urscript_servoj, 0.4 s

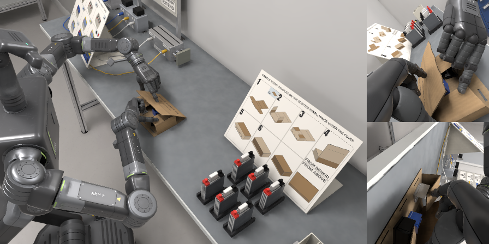R joints 65 15 -78 114 33 -48 -33, 409 168 46, 76 35 -55, -42 91 -1, 69, tips 10 -8 123, 16 108 123, 6 44 74, -10 40 66, -22 39 59. L joints 44 71 -37 111 111 -55 -41, 434 244 67, 14 -27 -95, -40 86 -30, 68, tips 15 12 123, 15 -99 126, 6 -43 74, -10 -40 66, -21 -40 59. Torso joints 272. Base. Camera 324 -851 1055, 15 67 -72, 97 -23 0
servoj([1.1348, 0.2595, -1.3673, 1.9909, 0.5831, -0.8354, -0.5820]) # right
rq_move(72) # right
set_thumb([0.010, -0.008, 0.123]) # right
set_index([0.016, 0.108, 0.123]) # right
set_middle([0.006, 0.044, 0.074]) # right
set_ring([-0.010, 0.040, 0.066]) # right
set_little([-0.022, 0.039, 0.059]) # right
servoj([0.7673, 1.2455, -0.6381, 1.9297, 1.9460, -0.9651, -0.7243]) # left
rq_move(74) # left
set_thumb([0.015, 0.012, 0.123]) # left
set_index([0.015, -0.099, 0.126]) # left
set_middle([0.006, -0.043, 0.074]) # left
set_ring([-0.010, -0.040, 0.066]) # left
set_little([-0.021, -0.040, 0.059]) # left
set_torso([0.272])
set_base([0.000, 0.000, 0.0000])

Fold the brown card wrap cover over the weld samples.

servoj([1.1283, 0.2650, -1.3704, 1.9835, 0.5897, -0.8245, -0.5831]) # right
rq_move(74) # right
set_thumb([0.023, -0.008, 0.123]) # right
set_index([0.017, 0.110, 0.122]) # right
set_little([-0.021, 0.039, 0.059]) # right
servoj([0.5814, 1.3624, -0.5902, 2.0162, 2.0291, -0.6566, -0.7475]) # left
rq_move(83) # left
set_index([0.017, -0.092, 0.127]) # left
set_base([0.000, 0.000, 0.0001])
